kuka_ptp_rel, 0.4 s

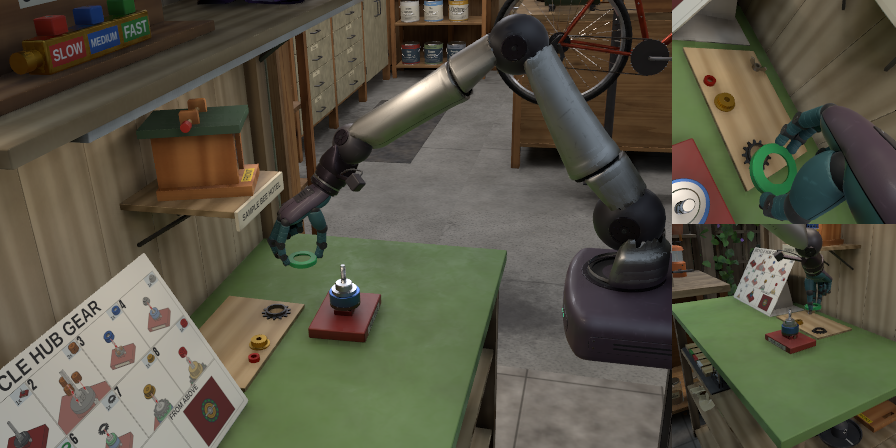R joints 9 34 7 87 38 31 -67, 650 43 130, 4 1 -100, 83 56 4, 51, tips 15 12 124, 24 78 126, 6 77 125, -10 42 58, -22 41 53. Torso joints 672. Base. Camera 157 1264 770, 30 -87 -40, -95 -29 -7

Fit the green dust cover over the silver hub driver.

PTP_REL {A1 0.76, A2 -8.53, A3 1.64, A4 11.37, A5 1.00, A6 -2.02, A7 -0.84}
GRIP(36.6)
